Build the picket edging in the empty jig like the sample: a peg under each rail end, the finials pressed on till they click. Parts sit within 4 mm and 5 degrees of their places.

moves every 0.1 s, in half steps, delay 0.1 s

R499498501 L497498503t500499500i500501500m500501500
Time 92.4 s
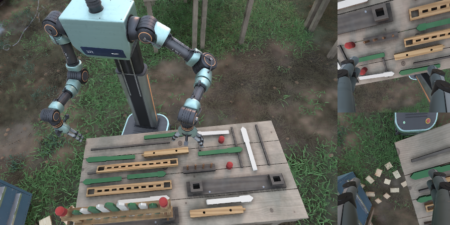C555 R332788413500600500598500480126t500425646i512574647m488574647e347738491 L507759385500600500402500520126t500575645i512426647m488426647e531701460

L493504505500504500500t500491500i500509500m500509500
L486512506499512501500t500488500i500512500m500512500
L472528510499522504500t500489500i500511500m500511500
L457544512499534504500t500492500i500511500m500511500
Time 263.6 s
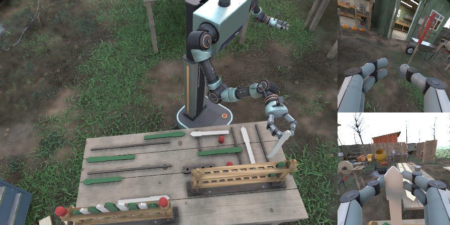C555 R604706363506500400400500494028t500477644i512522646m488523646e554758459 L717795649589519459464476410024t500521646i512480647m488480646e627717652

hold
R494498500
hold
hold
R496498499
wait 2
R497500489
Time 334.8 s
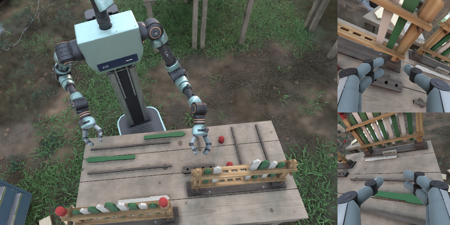C555 R376780399536548420407525473038t500472645i512527646m488526646e310750512 L522788384499557418411462475037t500528645i512473647m488474646e494763506

L470568575553460537500
L471554574548456533500
L470546575547452529500
L467538581545448527500
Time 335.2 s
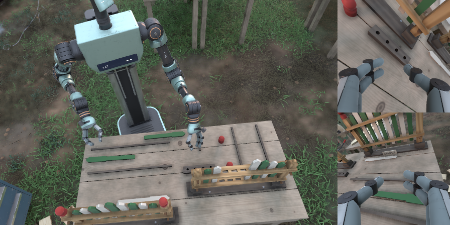C555 R376780399536548420407525473038t500472645i512527646m488526646e310750512 L516801400504582443435459436037t500528645i512473647m488473646e488765507

L466532582544446523500
L462524581541444521500
L457518580542444519500
L451514577539446516500
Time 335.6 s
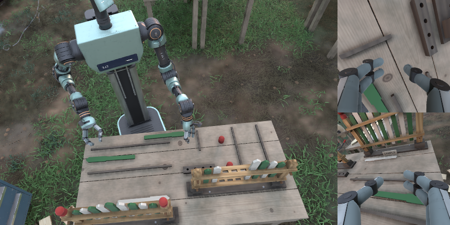C555 R376780400536548420407525473038t500472645i512527646m488526646e310750512 L509807418507596473472476407037t500528645i512473647m488473646e479767507

L450512573536450514500
L455512559530460511500
L460514547526470510500
L472516531517482508500
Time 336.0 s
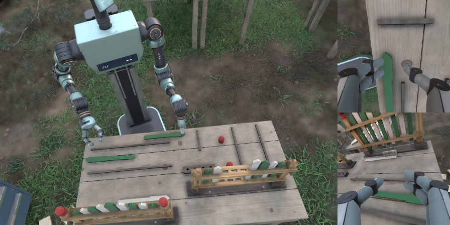C555 R376780399536548420407525473038t500472645i512527646m488526646e310750512 L499810431503600497503497400037t500528645i512473647m488473646e472768507

L487516518509490505500
L495512509
hold
hold
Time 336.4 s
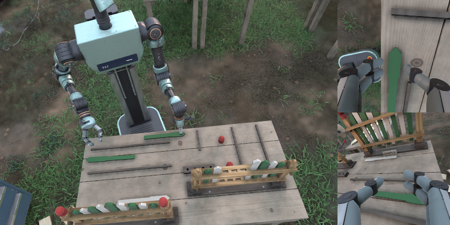C555 R376780399536548420407525473038t500472645i512527646m488526646e310750512 L497813434501600501508501400037t500528645i512473647m488473646e471768507

hold
L500508500t500505500i500496500m500495500
L500520497
L501538499499502499500
L501546499i500498500
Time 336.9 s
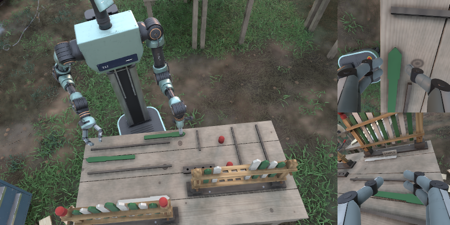C555 R376780399536548420407525473038t500472645i512527646m488526646e310750512 L497816433501600501508501400045t500532645i512470647m488470647e470768507

L500544500
L500530500500500500500
L501520501
L501512501
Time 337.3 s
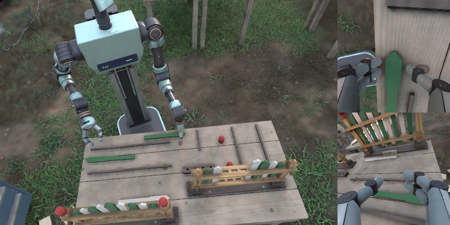C555 R376780399536548420407525473038t500472645i512527646m488526646e310750512 L497824433502600501507501400046t500532645i512469647m488469647e470768507

hold
hold
hold
Lt500492500i500508500m500508500
Lt500489500i500512500m500511500
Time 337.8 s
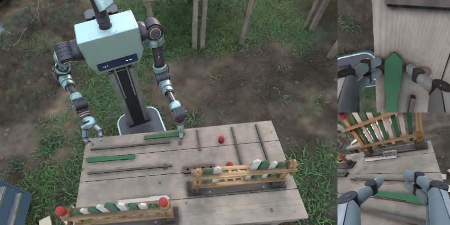C555 R376780400536548420407525473038t500472645i512527646m488526646e310750512 L497825433502600501507501400047t500532645i512469647m488468646e470768507

Lt500489500m500511500
Lt500496499i500503499m500503499
Lt500488496i500509497m500508498
Lt500479491i500516494m500514495
L499498504t500478491i500517494m500516495
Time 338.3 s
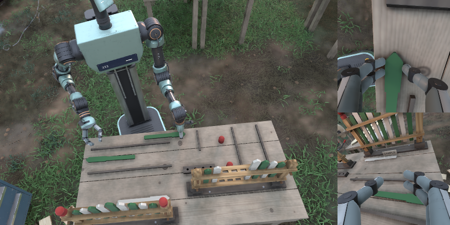C555 R376780399536548420407525473038t500472645i512527646m488526646e310750512 L498825433502600501507500400029t500523645i512477646m488476646e470768507

L500492503t500479492i500518494m500517495
L499480501
L499468501
L504456496499502499500
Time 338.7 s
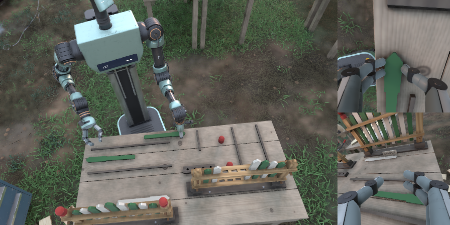C555 R376780399536548420407525473038t500472645i512527646m488526646e310750512 L497823433502600501507501400028t500522644i512477646m488477646e470768507

L515446484494506497500
L531434466486514495500
L544424448477522493500
L553416435471528487500
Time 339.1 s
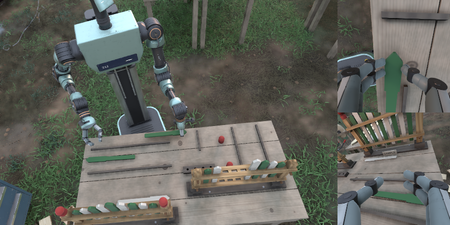C555 R376780399536548420407525473038t500472645i512527646m488526646e310750512 L502811427504600493500493400028t500522644i512477646m488477646e475767504

L554414428468532485500
L554412425467536483500
L554410425468540482500
L552410428468540479500
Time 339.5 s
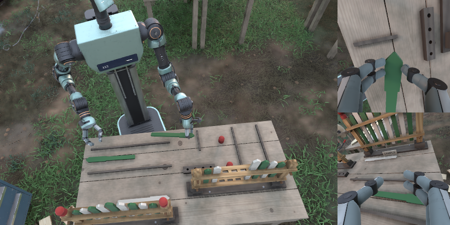C555 R376780399536548420407525473038t500472645i512527646m488526646e310750512 L512795413510596473478475406028t500522644i512477646m488477646e482765501

L549406428465542476500
L545406433466540475500
L542402436466540472500
L539398436465540471500
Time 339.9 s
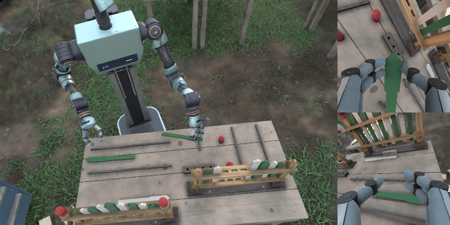C555 R376780399536548420407525473038t500472645i512527646m488526646e310750512 L522776397513584448447461425028t500522644i512477646m488477646e493760496

L538396437463540469500
L535396443463536466500
L534392447463534464500
L532390450463530464500
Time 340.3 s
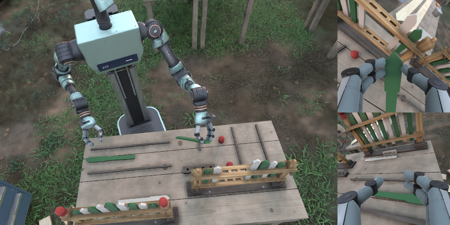C555 R376780399536548420407525473038t500472645i512527646m488526646e310750512 L530754383512565425420461454028t500522644i512477646m488477646e503755493

L533386454460528464500
L533384460460524464500
L535382464458518462500
L534388469459514465500
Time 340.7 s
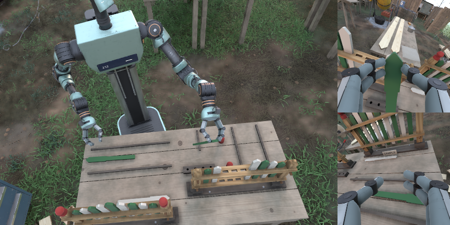C555 R376780399536548420407525473038t500472645i512527646m488526646e310750512 L538727371508535407404478484028t500522644i512477646m488477646e512747490

L535394473460508469500
L534410477465504473500
L530428479471500479500
L524450479478498486500
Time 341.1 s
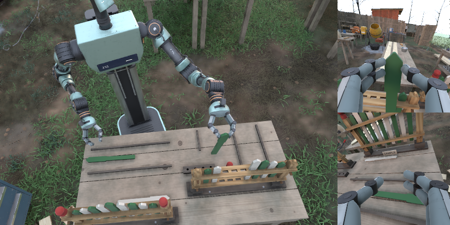C555 R376780399536548420407525473038t500472645i512527646m488526646e310750512 L546706365507507400400496493028t500522644i512477646m488477646e515742486

L515474481485498492500
L505492486
hold
L499498501499500499500
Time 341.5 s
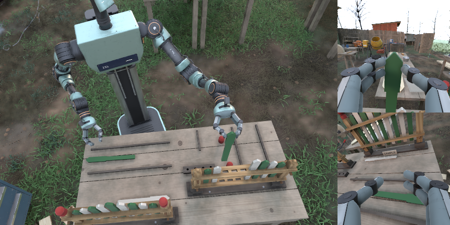C555 R376780399536548420407525473038t500472645i512527646m488526646e310750512 L549701361508498400400500492028t500522644i512477646m488477646e515740483

hold
hold
hold
L499498489
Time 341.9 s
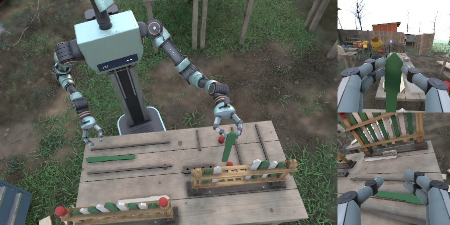C555 R376780400536548420407525473038t500472645i512527646m488526646e310750512 L549701361508498400400501492028t500522644i512477646m488477646e515740483

L502500474501500501500
L502504459501498501500
L503508452501498501500
L502514459501498501500
